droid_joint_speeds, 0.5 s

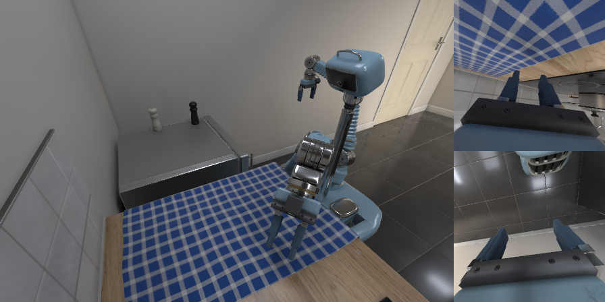R joints -12 12 16 64 -23 113 21, 424 -202 931, 0 0 -100, 0 100 0, 94. L joints 29 -30 -83 50 -18 67 -7, -379 602 971, -38 61 -69, -85 -53 0, 40. Torso joints 239. Camera -575 806 1405, 77 -33 -55, -41 -91 -4

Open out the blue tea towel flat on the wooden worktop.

[0.00, 0.00, 0.00, 0.00, 0.00, 0.00, 0.00, 0.00, -0.13, -0.03, -0.09, 0.02, -0.05, -0.09, 0.02, 0.60, 0.000]
